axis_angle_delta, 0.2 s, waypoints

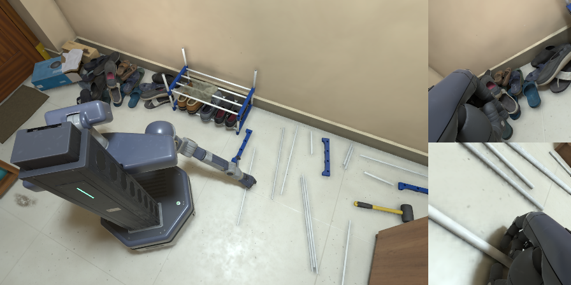R 46 -613 -1, 0 0 -100, -43 -90 0, 13, tips 17 27 106, 18 67 108, 6 43 74, -10 40 66, -22 39 60. L 539 200 373, 33 -10 -94, -90 28 -34, 0, tips 21 -44 80, 17 -47 124, 7 -43 74, -10 -40 66, -22 -38 60. Base. Camera -473 -378 1586, 48 -4 -88, -18 -98 -5

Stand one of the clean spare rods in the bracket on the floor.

right position: 0.1 -0.1 -0.6; rotation: -0.88 0.45 0.14 0.1; thumb: 0.0 0.0 0.0; index: 0.0 0.0 0.0; middle: 0.0 0.0 0.0; ring: 0.0 0.0 -0.1; little: 0.0 0.0 0.0
left position: 0.0 0.0 0.0; thumb: 0.1 0.0 0.0; index: -0.1 0.0 0.1; middle: 0.0 0.0 0.0; ring: 0.0 0.0 0.0; little: 0.0 0.0 0.1
base: 0.0 0.0 0.0
